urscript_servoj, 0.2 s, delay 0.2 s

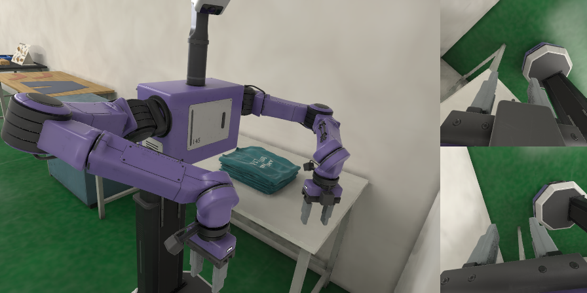R joints 133 66 36 120 -59 -83 -23, 432 -301 200, 0 0 -100, -100 -4 0, 51. L joints 86 31 89 96 -60 -106 53, 504 83 201, 0 0 -100, -71 -71 0, 51. Torso joints 830. Base. Camera 725 -652 696, -59 71 -38, 74 67 9
servoj([2.3163, 1.1561, 0.6327, 2.0980, -1.0263, -1.4559, -0.4022]) # right
rq_move(117) # right
servoj([1.4989, 0.5483, 1.5618, 1.6748, -1.0472, -1.8583, 0.9316]) # left
rq_move(116) # left
set_torso([0.830])
set_base([0.000, 0.000, 0.0000])

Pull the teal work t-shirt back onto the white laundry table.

servoj([2.3173, 1.1562, 0.6327, 2.0996, -1.0271, -1.4561, -0.4004]) # right
servoj([1.4987, 0.5499, 1.5621, 1.6768, -1.0481, -1.8577, 0.9317]) # left
set_base([-0.107, 0.000, 0.0020])
